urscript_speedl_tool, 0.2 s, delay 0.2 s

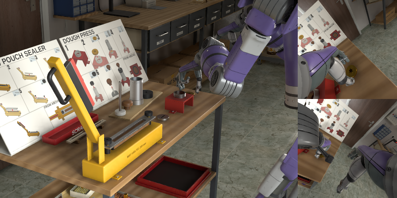R 322 563 1988, 0 100 0, -82 0 57, 96, tips 15 -12 123, 21 106 124, 4 106 125, -13 107 122. L 176 702 1929, 0 100 0, 82 0 -57, 57, tips 15 -11 124, 23 -83 125, 6 -83 125, -10 -41 66. Base. Camera 737, 0 36 93, 100 -1 0

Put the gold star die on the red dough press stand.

speedl(in_tool([0.000, 0.000, 0.000, 0.00, 0.00, 0.00]), a=5) # right
rq_move(0) # right
set_thumb([0.000, 0.000, 0.000]) # right
set_index([0.000, 0.000, 0.000]) # right
set_middle([0.000, 0.000, 0.000]) # right
set_ring([0.000, 0.000, 0.000]) # right
speedl(in_tool([0.000, 0.000, 0.042, 0.00, 0.00, 0.00]), a=5) # left
rq_move(103) # left
set_thumb([0.000, 0.000, 0.000]) # left
set_index([0.000, 0.000, 0.000]) # left
set_middle([0.000, 0.000, 0.000]) # left
set_ring([0.000, 0.000, 0.000]) # left
set_base([0.000, 0.000, 0.00])
